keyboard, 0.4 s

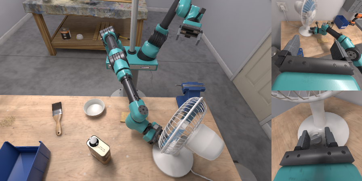R 202 707 288, 83 29 -47, -49 0 -87, 46. L 300 363 697, -32 28 -90, -95 -3 32, 94. Camera 767, 6 75 66, 100 -8 0

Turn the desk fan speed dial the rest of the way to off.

R> d2 s1 e6 j1
